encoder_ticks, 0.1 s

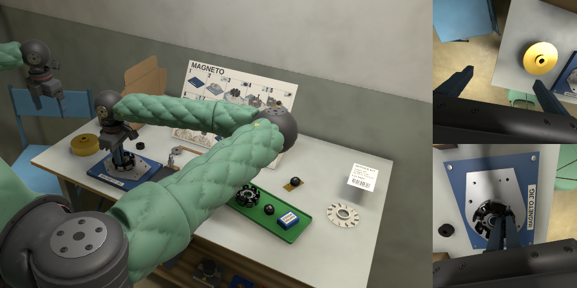R joints 87 17 -95 114 -96 85 2, 575 136 59, 0 0 -100, -100 -10 0, 6. L joints 92 78 -90 124 91 -91 46, 603 436 150, 0 0 -100, 0 -100 0, 110. Torso joints 597. Base. Camera -133 -546 818, 73 34 -59, 43 -90 2
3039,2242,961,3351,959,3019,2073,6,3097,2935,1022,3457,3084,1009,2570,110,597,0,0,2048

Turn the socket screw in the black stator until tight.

3027,2243,974,3350,954,3032,2380,0,3097,2935,1022,3457,3084,1009,2570,110,598,0,0,2048
